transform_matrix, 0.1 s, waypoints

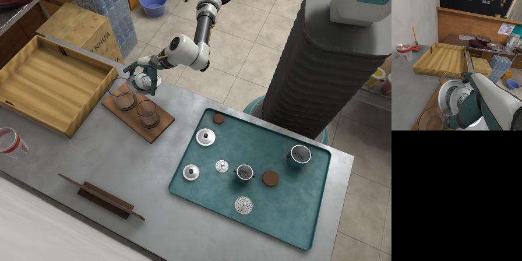R 373 -687 158, 40 -24 -88, -48 -88 2, 96, tips 15 -2 125, 24 130 110, 4 115 125, -10 40 66, -22 39 60. Base. Camera 902 -380 943, -44 -10 -89, -21 98 0
matrix: 0.782 -0.478 0.400 0.373 -0.414 -0.878 -0.239 -0.687 0.465 0.021 -0.885 0.158; gripper: 0.096; thumb: 0.015 -0.002 0.125; index: 0.024 0.130 0.110; middle: 0.004 0.115 0.125; ring: -0.010 0.040 0.066; little: -0.022 0.039 0.060
base: 0.000 0.000 0.000

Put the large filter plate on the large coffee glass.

matrix: 0.739 -0.562 0.372 0.362 -0.486 -0.827 -0.284 -0.707 0.467 0.029 -0.884 0.158; gripper: 0.095; thumb: 0.015 0.004 0.125; index: 0.024 0.130 0.111; middle: 0.004 0.108 0.127; little: -0.021 0.040 0.060
